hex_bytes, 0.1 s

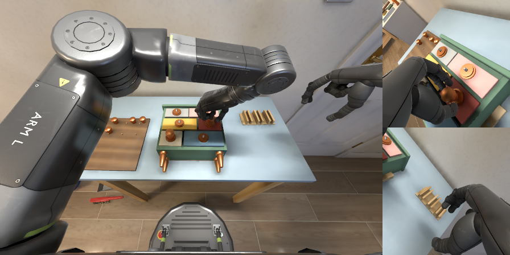R 342 240 248, 0 100 0, -33 0 94, 55, tips 15 12 125, 24 81 125, 6 82 125, -10 40 66, -22 39 59. L 68 333 296, 0 100 0, 94 0 -34, 30, tips 15 -24 124, 24 -69 125, 6 -69 125, -10 -41 66, -21 -38 60. Base. Head 0 46. Camera 469, 0 80 60, 100 0 0

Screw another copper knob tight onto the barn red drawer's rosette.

8008008008008008006E2800800800800800800800800800800800800800800800800800800800800800AE9800800800800800800800800800800800800800800800800800800800800
